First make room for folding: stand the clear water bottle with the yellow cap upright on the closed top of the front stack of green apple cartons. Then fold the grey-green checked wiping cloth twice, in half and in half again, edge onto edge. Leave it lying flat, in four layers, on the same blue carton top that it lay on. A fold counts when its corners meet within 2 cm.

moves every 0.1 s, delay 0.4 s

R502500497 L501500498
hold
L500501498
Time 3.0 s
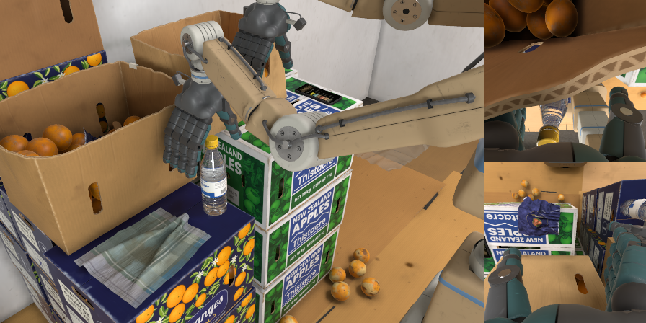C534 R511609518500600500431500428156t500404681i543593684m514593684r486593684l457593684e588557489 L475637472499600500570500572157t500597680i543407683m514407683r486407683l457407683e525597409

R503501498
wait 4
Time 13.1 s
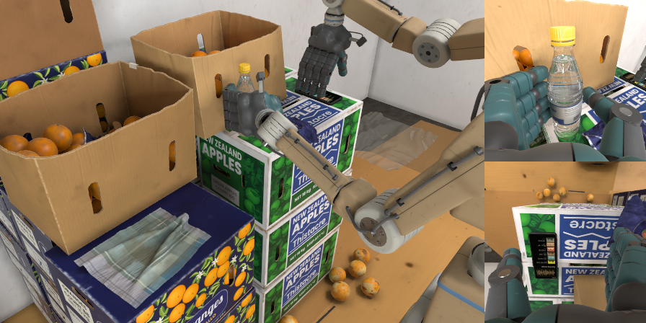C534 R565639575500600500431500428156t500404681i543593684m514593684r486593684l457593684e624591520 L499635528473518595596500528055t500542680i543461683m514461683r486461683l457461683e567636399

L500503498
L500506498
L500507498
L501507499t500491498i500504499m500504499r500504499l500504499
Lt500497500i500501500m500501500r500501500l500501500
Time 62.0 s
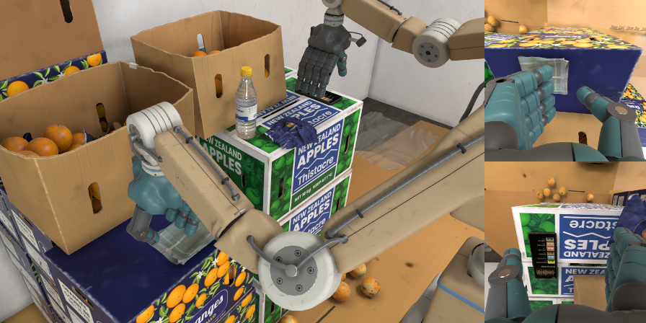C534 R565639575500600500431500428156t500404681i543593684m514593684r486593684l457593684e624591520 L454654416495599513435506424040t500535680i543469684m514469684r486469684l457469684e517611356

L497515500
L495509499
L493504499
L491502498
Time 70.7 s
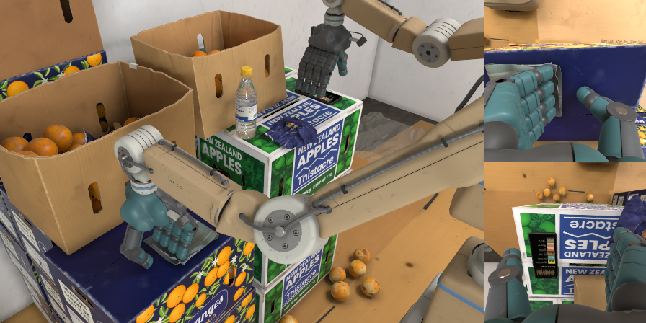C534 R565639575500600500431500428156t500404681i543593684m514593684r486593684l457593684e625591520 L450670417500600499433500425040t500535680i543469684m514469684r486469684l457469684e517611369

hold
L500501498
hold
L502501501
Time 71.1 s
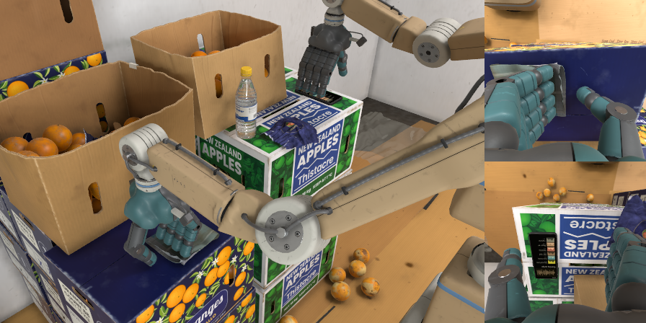C534 R565639575500600500431500428156t500404681i543593684m514593684r486593684l457593684e625591520 L451670419500600499433500425040t500535680i543469684m514469684r486469684l457469684e518612369

L504501504
L506501505
L506500504
L505501504
L504501504
L503501502
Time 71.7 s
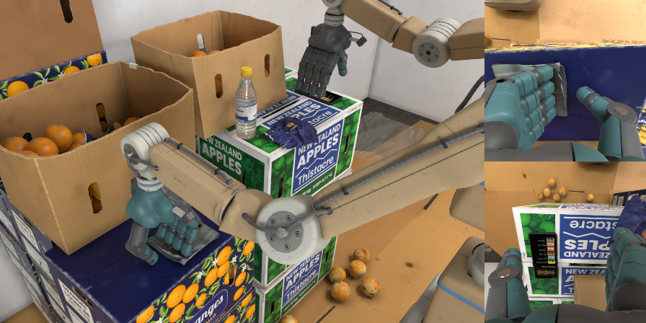C534 R565639575500600500431500428156t500404681i543593684m514593684r486593684l457593684e625591520 L452670420500600499433500425040t500535680i543469684m514469684r486469684l457469684e518613370

hold
hold
hold
L500496499
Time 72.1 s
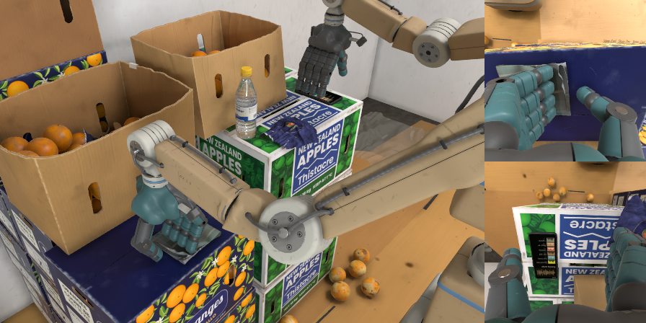C534 R565639575500600500431500428156t500404681i543593684m514593684r486593684l457593684e625591520 L454670422500600499433500425040t500535680i543469684m514469684r486469684l457469684e519614371

L499489498
L498480497
L496473493501500500500
L489468485504499501500
L482467477508498502500
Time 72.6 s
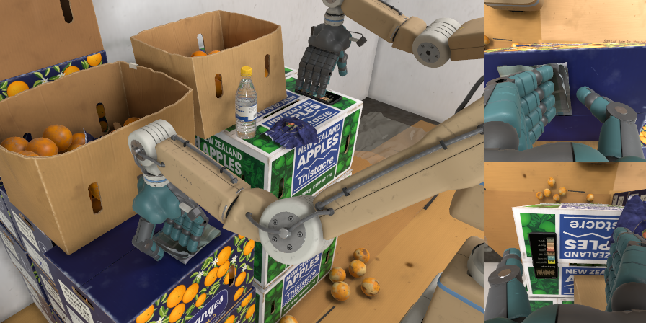C534 R565639575500600500431500428156t500404681i543593684m514593684r486593684l457593684e625591520 L454669422500600499433500425040t500535680i543469684m514469684r486469684l457469684e519613371

L478467471510498502500
L476467469511498503500
L476468468512497503500
L478470470511497503500
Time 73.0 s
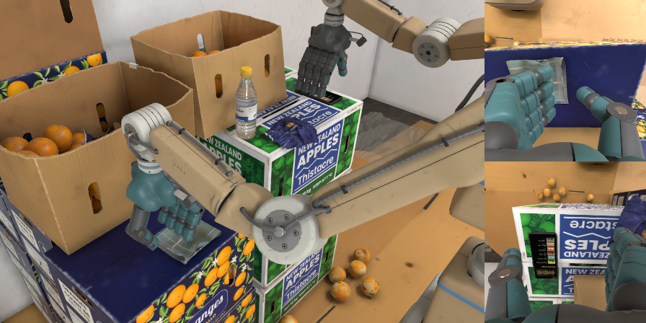C534 R565639575500600500431500428156t500404681i543593684m514593684r486593684l457593684e624591520 L451656419499600503434502425040t500535680i543469684m514469684r486469684l457469684e514608362

L486481480507499502500
L495494493
hold
hold
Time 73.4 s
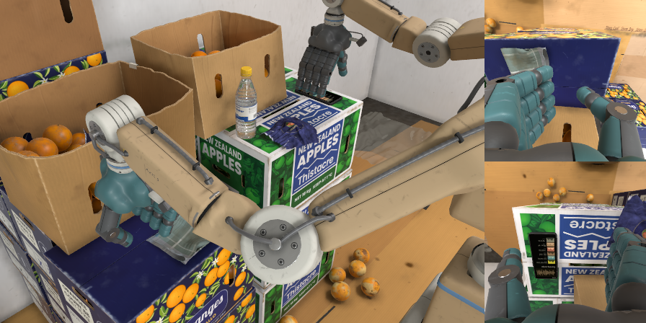C534 R565639575500600500431500428156t500404681i543593684m514593684r486593684l457593684e625591520 L441642406494598519436511424040t500535680i543469684m514469684r486469684l457469684e510597344

hold
hold
L500502498
L500502497
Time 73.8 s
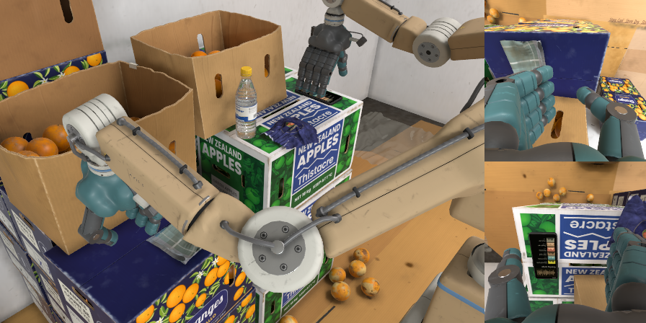C534 R565639576500600500431500428156t500404681i543593684m514593684r486593684l457593684e624591520 L438638403493597523436514424040t500535680i543469684m514469684r486469684l457469684e510595342

hold
hold
hold
hold
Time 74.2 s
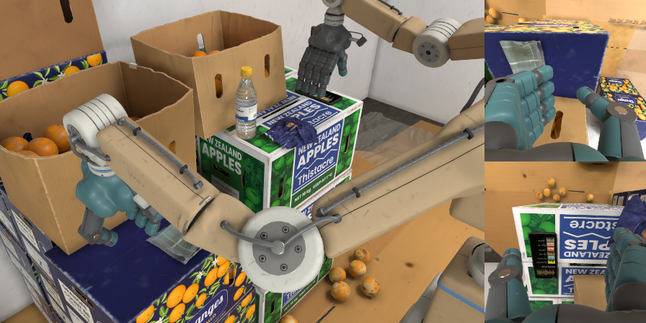C534 R565639575500600500431500428156t500404681i543593684m514593684r486593684l457593684e625591520 L438639403493597523436513424040t500535680i543469684m514469684r486469684l457469684e510595342

hold
hold
hold
hold
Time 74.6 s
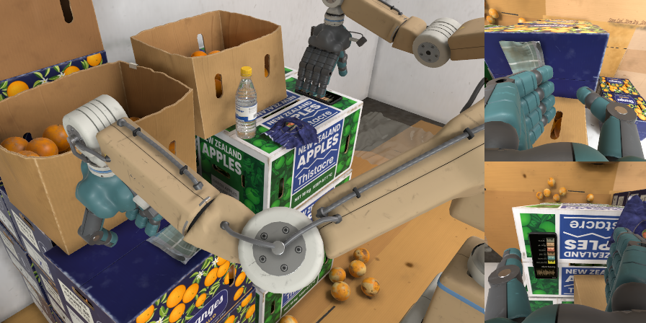C534 R565639575500600500431500428156t500404681i543593684m514593684r486593684l457593684e625591520 L438639403493597523436513424040t500535680i543469684m514469684r486469684l457469684e510595342

hold
hold
hold
hold
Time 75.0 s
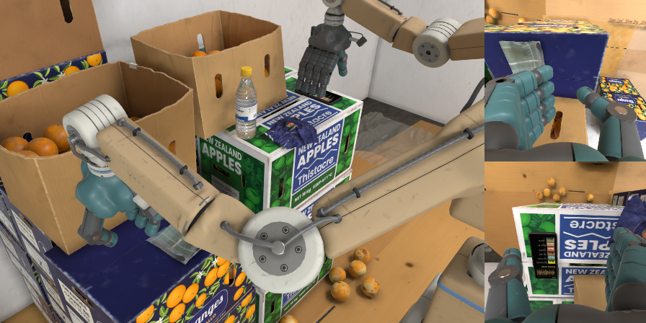C534 R565639575500600500431500428156t500404681i543593684m514593684r486593684l457593684e625591520 L438639403493597523436513424040t500535680i543469684m514469684r486469684l457469684e510595342

done
